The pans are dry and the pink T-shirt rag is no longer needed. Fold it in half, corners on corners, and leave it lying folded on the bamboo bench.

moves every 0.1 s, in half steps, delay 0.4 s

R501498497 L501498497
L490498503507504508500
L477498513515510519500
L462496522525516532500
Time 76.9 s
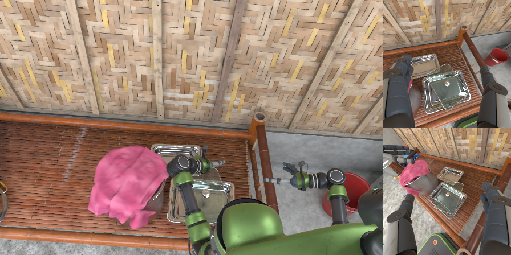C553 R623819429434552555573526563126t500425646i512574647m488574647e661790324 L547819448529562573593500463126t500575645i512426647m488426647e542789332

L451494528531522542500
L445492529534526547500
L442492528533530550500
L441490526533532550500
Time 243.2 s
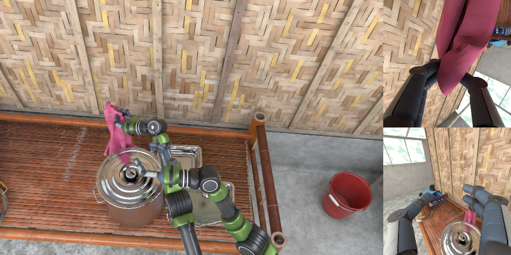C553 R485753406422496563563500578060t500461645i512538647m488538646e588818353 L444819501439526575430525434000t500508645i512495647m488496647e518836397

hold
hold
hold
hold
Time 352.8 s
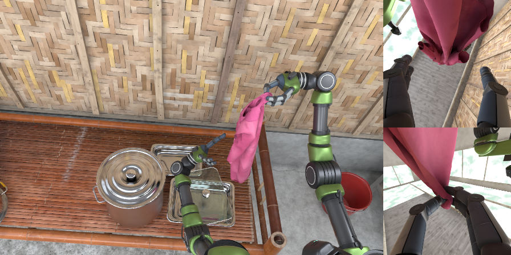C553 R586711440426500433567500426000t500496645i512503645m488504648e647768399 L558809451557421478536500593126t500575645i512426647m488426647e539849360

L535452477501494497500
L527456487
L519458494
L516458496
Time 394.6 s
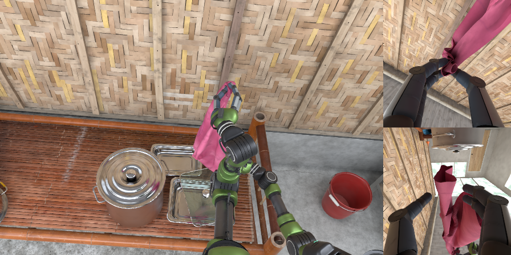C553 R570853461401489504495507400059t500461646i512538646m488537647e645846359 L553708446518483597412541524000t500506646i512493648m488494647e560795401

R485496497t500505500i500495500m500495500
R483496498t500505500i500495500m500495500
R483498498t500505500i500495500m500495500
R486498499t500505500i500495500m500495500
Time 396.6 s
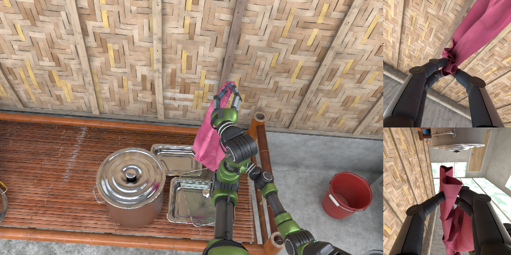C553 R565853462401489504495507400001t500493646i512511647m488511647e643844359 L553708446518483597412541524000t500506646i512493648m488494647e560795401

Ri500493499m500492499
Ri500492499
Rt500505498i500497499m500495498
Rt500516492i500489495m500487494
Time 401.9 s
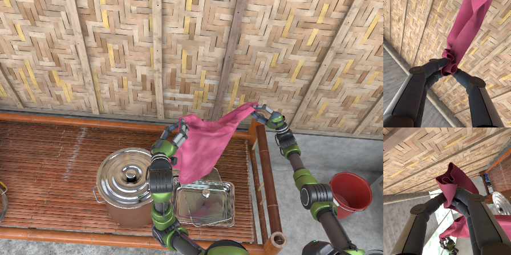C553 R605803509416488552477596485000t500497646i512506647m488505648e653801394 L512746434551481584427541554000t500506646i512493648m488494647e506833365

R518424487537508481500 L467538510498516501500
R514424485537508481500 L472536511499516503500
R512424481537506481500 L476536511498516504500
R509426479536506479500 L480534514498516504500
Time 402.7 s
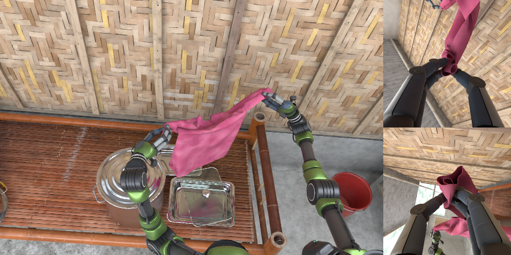C553 R611777507417484554502595530000t500497646i512505647m488505648e658796396 L500760438567485573437542566000t500506646i512493648m488494647e502837357

R504470484517502493500 L499510505
R503484489
hold
hold
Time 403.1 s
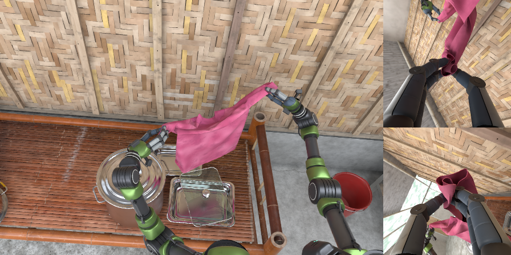C553 R611767504417483553513587547000t500497646i512505647m488505648e659796396 L498765441572486568442542570000t500506646i512493648m488494647e502837357

hold
L501498497501502502500
hold
R503498494
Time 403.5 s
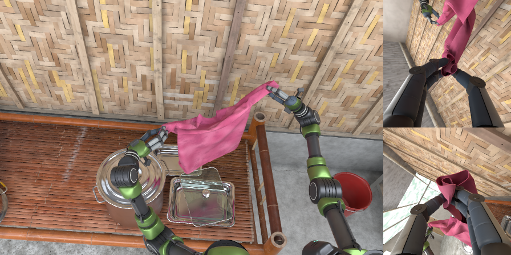C553 R611765504417482553514585550000t500497646i512505647m488505648e660796396 L497765441573486567443542571000t500506646i512493648m488494647e502837357

L502498496500500500500
hold
hold
hold
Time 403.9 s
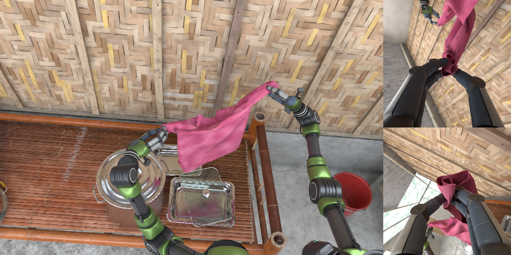C553 R611765504417482553514585550000t500497646i512505647m488505648e660796396 L497765441573486566444542571000t500506646i512493648m488494647e501836357

hold
hold
R503496494
hold
hold
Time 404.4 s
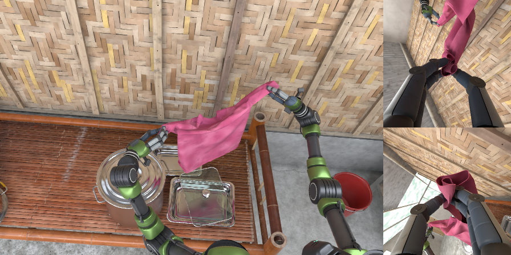C553 R612766504417482553514585550000t500497646i512505647m488505648e660796396 L497765441573486566444542571000t500506646i512493648m488494647e502836357

hold
hold
hold
hold
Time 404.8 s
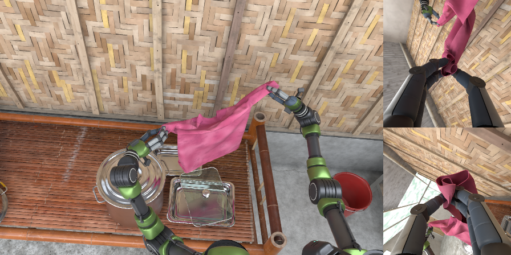C553 R612765503417482553514585550000t500497646i512505647m488505648e660796396 L497765441573486566444542571000t500506646i512493648m488494647e502836357

hold
R485496478506506494500 L516494500501494502500
R468494461512510489500 L530492504500486504500
R453494446514514485500 L542492508500482504500
R451490443517514486500 L544490509500480504500
R449490444517514486500 L545490511500480504500
R449492446519514485500 L545492511500480504500
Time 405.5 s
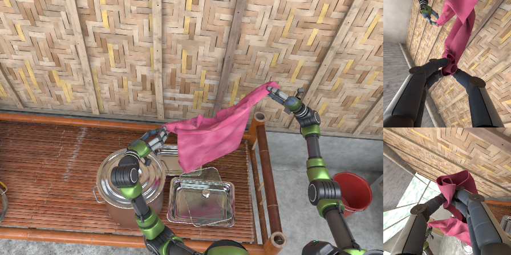C553 R608765500418484555519583553000t500497646i512505647m488505648e659803394 L500765442570487570440541568000t500506646i512493648m488494647e503837357

R447492447519516485500 L545492511499480505500
R445492448517516486500 L545492511499480505500
R445492448517514486500 L546490513500480504500
R443492449516514484500 L545492514500480504500
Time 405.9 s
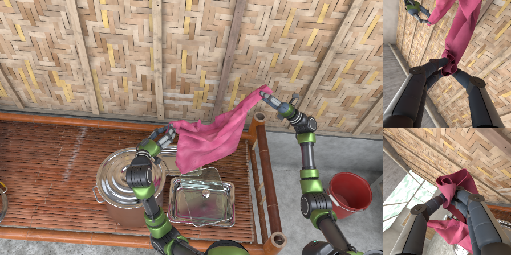C553 R600764492422485560530576558000t500497646i512505647m488505648e654816387 L506764444563489577432540562000t500506646i512493648m488494647e509839359

R445492453518514483500 L544492512501482506500
R446490455517512481500 L544492512499482507500
R447492456516512479500 L541492511499482507500
R449492460514510480500 L540492514499482507500
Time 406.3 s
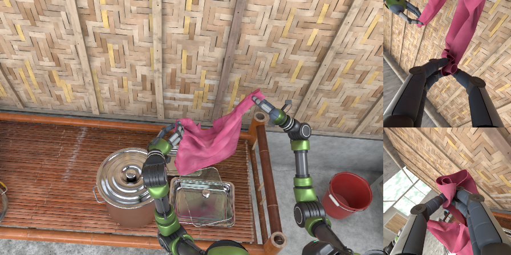C553 R591763484426486566542567562000t500497646i512505647m488505648e649823382 L513763447553491584424538553000t500506646i512493648m488494647e515841362

R448494461514510480500 L540492514500482509500
R446492462514510480500 L540492514500482509500
R444492463516510479500 L540492514500480509500
R444492463516510479500 L540492514499480507500
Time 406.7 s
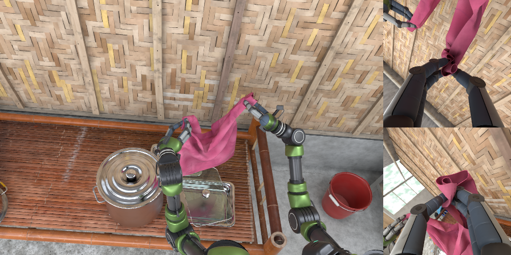C553 R580762476430488571555554564000t500497646i512505647m488505648e644827378 L521762450543493590416534543000t500506646i512493648m488494647e522841366

R444492463516510479500 L541492516499480507500
R444492463514510480500 L541492516501482506500
R446494466514510480500 L538492515501484506500
R454494471513510483500i500477487 L533494513501486506500
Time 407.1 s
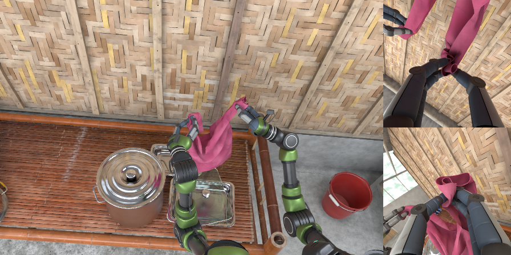C553 R570761470433490574565540564000t500497646i512504647m488505648e639828376 L527761453533495594410530533000t500506646i512493648m488494647e531840369

R469496481 L523494508500490504500
R484496488
R497496495501500497500
hold
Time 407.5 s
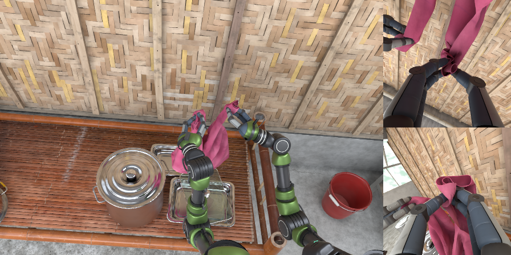C553 R561760465437491577573527563000t500497646i512504647m488505648e633829374 L533761456524496597407527524000t500506646i512493648m488494647e539840372

hold
hold
hold
R503500498 L503498498
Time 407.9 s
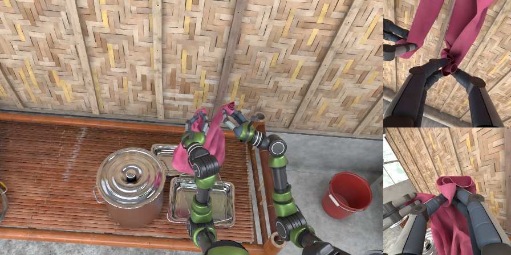C553 R560760464437491577573526563000t500497646i512504647m488505648e631828373 L533760457523496597406526523000t500506646i512493648m488494647e541840373

R502500499 L505498497
hold
hold
hold
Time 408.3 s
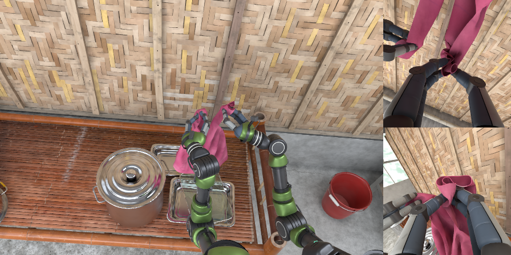C553 R560760464437491577573526563000t500497646i512504647m488505648e631828373 L533760457523496597406526523000t500506646i512493648m488494647e541840373

hold
hold
hold
R503498498
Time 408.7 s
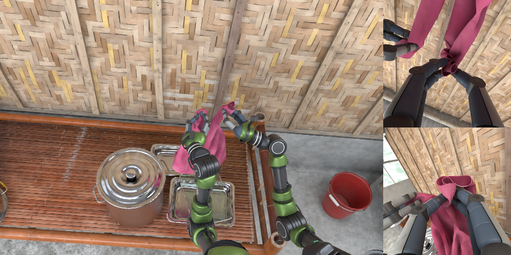C553 R559760465437491577573526563000t500497646i512504647m488505648e631828373 L534760457523496597406526523000t500506646i512493648m488494647e541840373

hold
hold
hold
hold
hold
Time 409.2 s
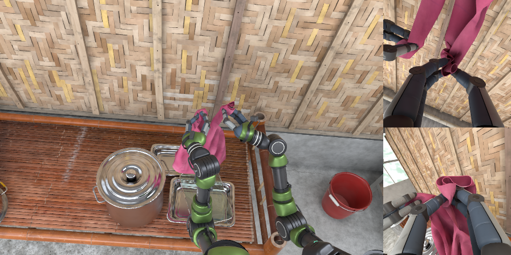C553 R560760465437491577573526563000t500497646i512504647m488505648e632828374 L534760457523496597406526523000t500506646i512493648m488494647e541840373

hold
hold
hold
hold
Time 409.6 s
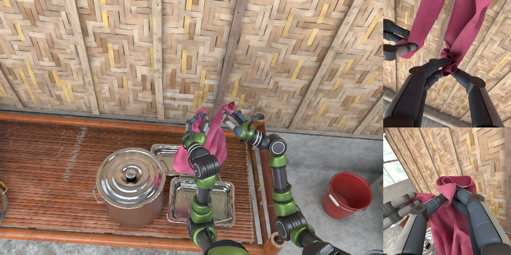C553 R560760465437491577573526563000t500497646i512504647m488505648e632828374 L534760457523496597406526523000t500506646i512493648m488494647e541840373

R476482495502498499500 L476482498500498500500
R448468493506494499500 L449466495
R421456490510492497500 L421454494499496498500
R409454490510492497500 L407454491500498496500
R405456487509490495500 L403458491500498496500
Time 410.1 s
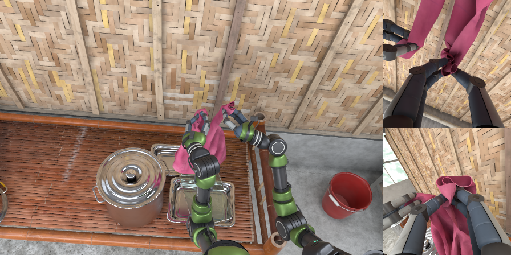C553 R560760465437491577573526563000t500497646i512504647m488505648e631828374 L534760457523496597406526523000t500506646i512493648m488494647e541839373

R404460486509490495500 L401462488500498496500
R403468484510490497500 L403466487500496496500
R401476483510490497500 L400474486
R398484482510490497500 L399482484499496498500
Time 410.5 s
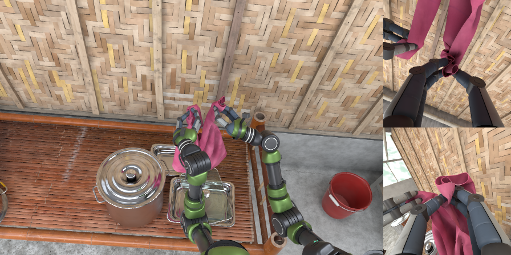C553 R546754464433489574571522567000t500497645i512504647m488505648e623820376 L520753456521496598406528521000t500506646i512493648m488494647e529833377

R398490482509490495500 L396490483499496498500
R396494479509490495500 L398494482501496497500
R398496478510490497500 L398496482501496497500
R399496477510490497500 L399496480501496497500
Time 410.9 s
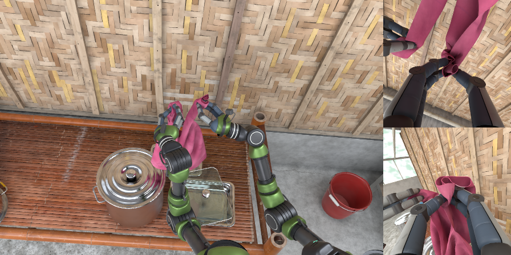C553 R528749461429487569567516572000t500497645i512504647m488505648e614811377 L503749454519496598407530520000t500506646i512493648m488494647e516828377

R401498476510490497500 L398496478499496498500
R400498474509490495500 L397498476499496498500
R400498474509492495500 L398496475501496497500
R399496472507494496500 L398496475501496497500
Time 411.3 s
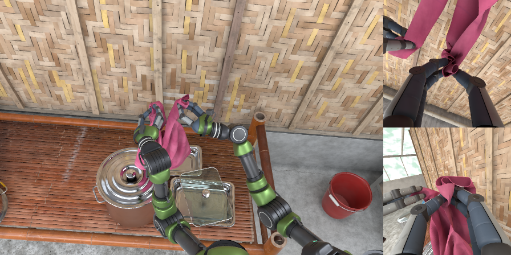C553 R507748458424485563562510578000t500498645i512504647m488506648e606802376 L482748451517496598407532517000t500506646i512493648m488494647e505826372

R402496473506496494500 L401496476
R414496475506500494500 L413498476499496498500
R432496477 L429498481
R460498482502502496500 L458496487
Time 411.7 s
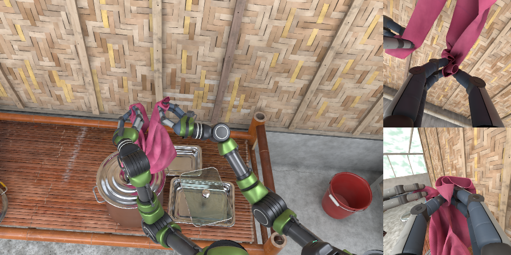C553 R489748454420483558558505581000t500498645i512504647m488506648e598789375 L464748448515496599407533515000t500506646i512493648m488494647e495823366

hold
L498496497
L503498498
hold
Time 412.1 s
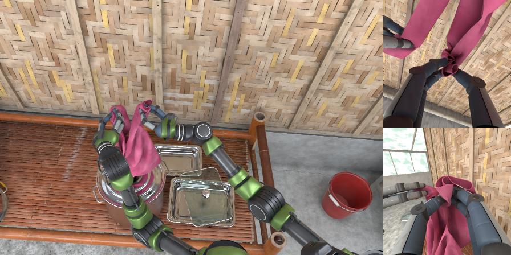C553 R475748451420484558558501581000t500498645i512504647m488506648e592769372 L450748445514497599407534514000t500506646i512493648m488494647e488820362

hold
R507504492e500504500 L502502496e500508500
R507516492e500516500 L502514496e500518500
R508532493e500530500 L503530498e500534500
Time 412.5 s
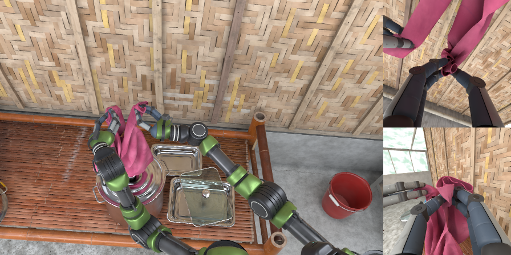C553 R475748451420484558559501581000t500498645i512504647m488506648e592766372 L449748445513497599407534514000t500506646i512493648m488494647e488820362

R508546493e500544500 L503544498e502548499
R506558494e500558500 L503558498e503560498
R506564494e500568500 L502564496e504566495
R508560493e500562500 L502560496e502562496
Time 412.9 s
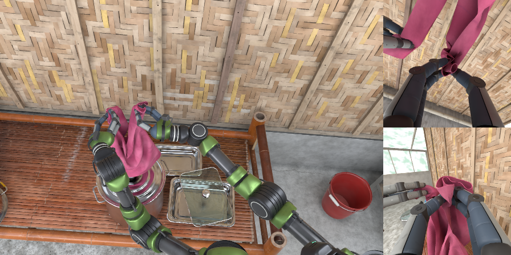C553 R475750450420484558559501581000t500498645i512504647m488506648e592769372 L449750444513497599407534514000t500506646i512493648m488494647e488823362

R507554492e500556500 L502554496e502556499
R507550492e500550500 L502548496e500552500
R507550492e500548500 L503548498e500552500
R506550494e500546500 L502548499e500552500
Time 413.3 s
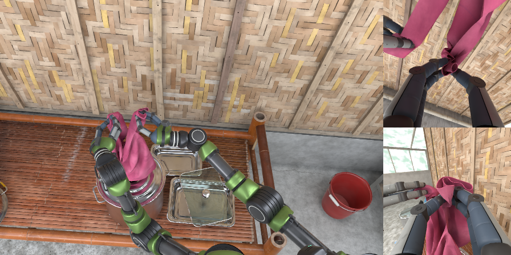C553 R475760451420484558559501581000t500498645i512504647m488506648e592780372 L449760444513497599407534514000t500506646i512493648m488494647e489833361

R506550494e500548500 L502550499e502554499
R506548494e500546500 L502548496e500552500
R506550494e500548500 L502550496e500554500
R506550494e500548500 L502548496e500554500
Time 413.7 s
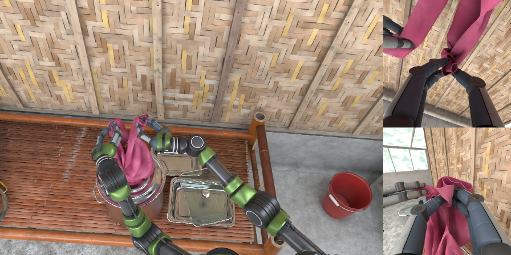C553 R475771450420484558559501581000t500498645i512504647m488506648e592790372 L449770444513497599407534514000t500506646i512493648m488494647e489842361

R506548494e500546500 L502546499e498550501
R506538494e500538500 L502538499e498544504
R506526494e500524500 L503526498e496532505
hold
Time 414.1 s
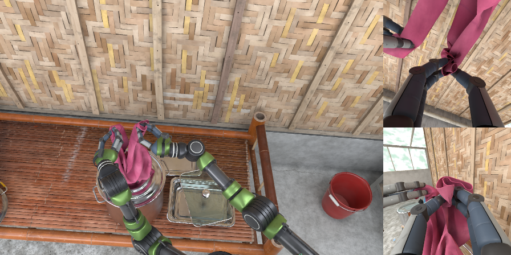C553 R475778450420484558559501581000t500498645i512504647m488506648e592798372 L449778444513497599407534514000t500506646i512493648m488494647e489852361

hold
R507496492
hold
hold
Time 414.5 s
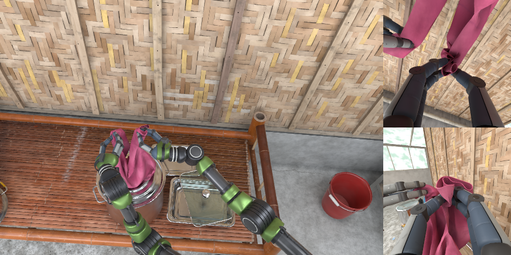C553 R475785451420485558559501581000t500498645i512504647m488506648e592804372 L449785445513497599407534514000t500506646i512493648m488494647e488858362

hold
hold
hold
hold
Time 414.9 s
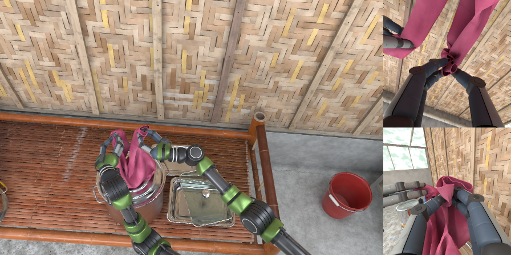C553 R475785450420484558559501581000t500498645i512504647m488506648e592805372 L450785444513497599407534514000t500506646i512493648m488494647e488858362

R506522494502498496500 L501520497500502496500
R506544494505498493500 L501542497497502490500
R507562496507496489500 L501562497496502489500
R504564495509498488500 L502564499495502487500
R506564494508498486500 L502566496495502487500
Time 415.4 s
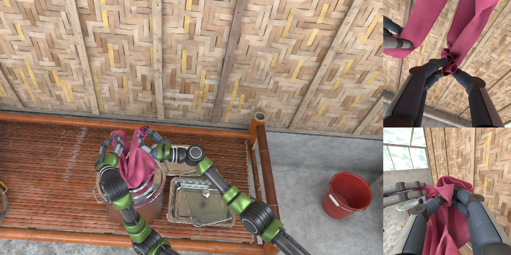C553 R475786450420485558558500581000t500498645i512504647m488506648e592805372 L450786444514497599407534514000t500506646i512493648m488494647e488858362

R506566494508498486500 L502564496495502487500
R506564494508498486500 L502566496495502487500
R506564494510498485500 L502564496494502485500
R507564492512498484500 L503564494493502483500
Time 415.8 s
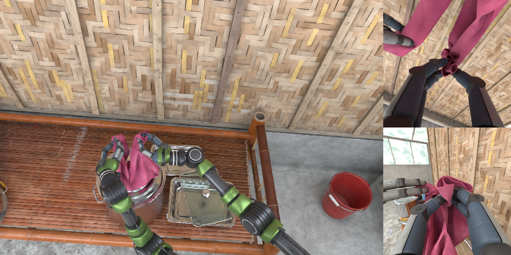C553 R475797450418488556557492582000t500498645i512504647m488506648e592809372 L449797445515498599410542514000t500506646i512493648m488494647e491864359

R507564489513496483500 L503564489492502482500
R508562486515494482500 L504564486492504482500
R508562486515494482500 L505562485494504481500
R509562483513492483500 L506560483495504482500
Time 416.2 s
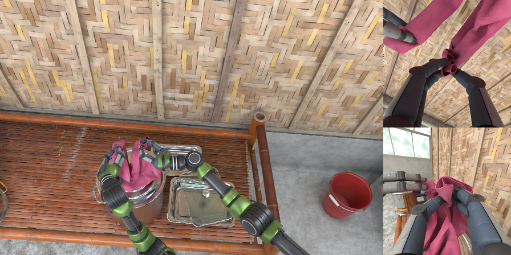C553 R475809450416492554555483582000t500498645i512504647m488506648e592812373 L450809444516501599415550513000t500506646i512493648m488494647e495870355

R509556483513492486500 L506554483496502484500
R508536486508494491500 L504536486496502489500
L502516492
R505502493 L502504496
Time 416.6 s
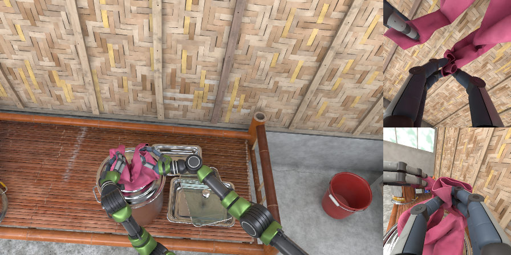C553 R475822448414496550549469582000t500498645i512504647m488506648e593816373 L450821442518503598422561513000t500506646i512493648m488494647e497874351

hold
hold
hold
hold
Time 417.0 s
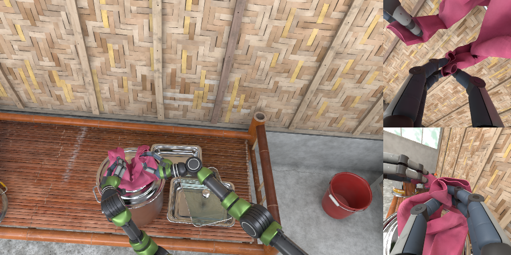C553 R476825447413498548546466582000t500498645i512504647m488506648e593816373 L450825441519503598424564512000t500506646i512493648m488494647e499876349

hold
hold
hold
hold
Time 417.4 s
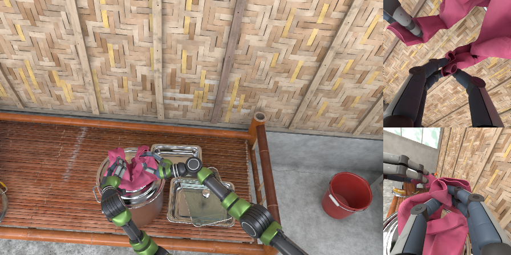C553 R475825447412498548546466582000t500498645i512504647m488506648e593816373 L451825441519504598424564512000t500506646i512493648m488494647e499876349

R507500492509498495500 L502504492498500492500
R506502490517494490500 L502510487496500484500
R505506485524492486500e499490503 L502516483494500478500
R505506485526492485500e497492502 L502518483493500476500
R505508485527492482500t500528481e501506497 L502520480493500476500
R505508485527492482500e501506497 L502520480492502477500
R506506483527492482500 L502522480492502477500
R506506483525492483500 L502520480493502476500
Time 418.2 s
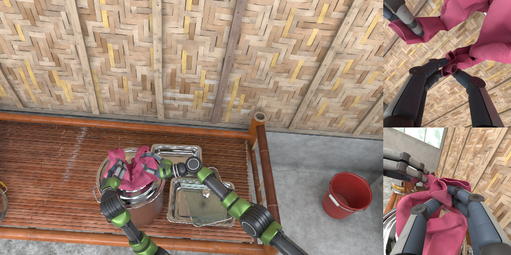C553 R475826446411498545541456579000t500498645i512504647m488506648e593816373 L451827439519504598431571511000t500506646i512493648m488494647e498877348

R506508483525492483500 L504520479492500474500
R504506484526490485500 L504520479492500474500
R504508484526492485500 L504520479493502476500
R505506481529492486500 L504522479493502476500
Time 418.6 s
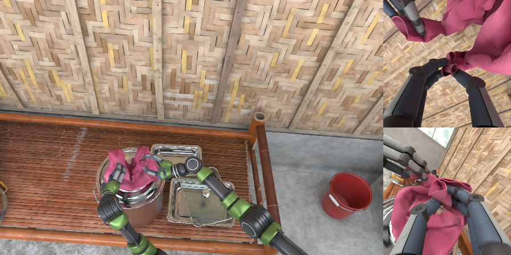C553 R476828444409501540531438572000t500498645i512504647m488506648e593819372 L451832435521506598443582507000t500506646i512493648m488495647e498877346

R505508481529492486500 L504520479493502476500
R505508481530492488500 L504520479492502477500
R504506484528492489500 L504520479492502477500
R505508481528494489500 L502522480494502478500
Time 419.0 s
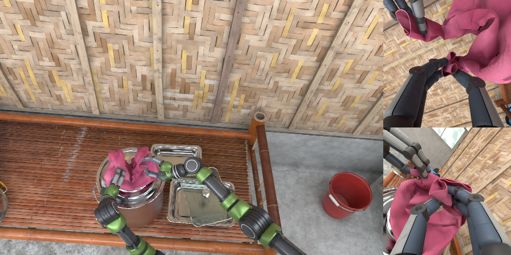C553 R476830442407503536522425562000t500498645i512504647m488506648e593822372 L451836432522507597456590504000t500506646i512493648m488495647e497878344

R505506481528494489500 L505522481496502477500
R504508479528494489500 L505522481497502479500
R503504482529492490500 L506520478499500478500
R505506481531492489500 L506522478500500479500
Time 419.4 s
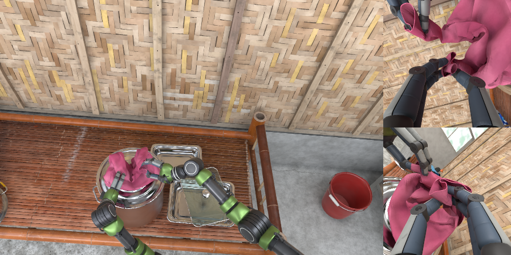C553 R476832439405504532513414549000t500498645i512504647m488506648e593827370 L452840429524508597469595500000t500506646i512493648m488495647e497879342

R505506481531492489500 L506522478502498478500
R504508479528494489500 L506522478504498479500
R502506480526494490500 L504520479504498479500
R503504482523494492500 L505518481504498484500
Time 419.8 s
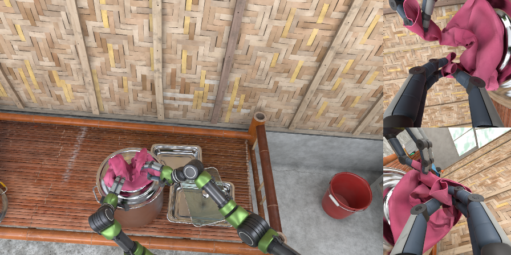C553 R476833437404505529506407536000t500498645i512504647m488506648e593832368 L452844426525506597480598499000t500506646i512493648m488495647e498880340

R504502486515496494500 L505512488503498489500
hold
R502498496
hold
